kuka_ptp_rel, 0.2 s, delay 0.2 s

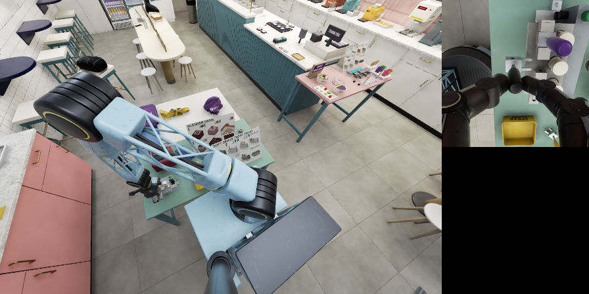R joints -44 52 2 120 -5 5 57, 435 390 211, 2 5 -100, 99 -11 2, 11, tips 0 -19 174, 30 95 176, 0 16 177, -30 94 176. Torso joints 867. Base. Camera 2 167 1165, 47 -28 -84, -51 -86 0

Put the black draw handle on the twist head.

PTP_REL {A1 -0.21, A2 0.05, A3 -0.46, A4 -0.67, A5 -0.05, A6 0.64, A7 -0.13}
GRIP(0.6)
